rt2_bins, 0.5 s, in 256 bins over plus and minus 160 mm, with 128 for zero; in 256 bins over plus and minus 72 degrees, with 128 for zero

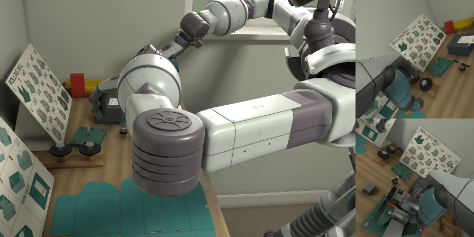R 609 -274 178, 0 -1 -100, 94 35 0, 35, tips 21 30 153, 33 86 155, 10 86 155. L 680 78 201, 13 -3 -99, -96 25 -13, 61, tips 22 -17 153, 33 -99 155, 9 -99 154. Base. Camera 295 1070 758, 16 -87 -47, -98 -21 5

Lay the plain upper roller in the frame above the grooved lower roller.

0 128 128 122 129 128 128 210 128 128 128 128 128 128 128 128 128 128 128 128 128 128 128 125 128 128 128 128 128 128 128 128 128 128 128 128
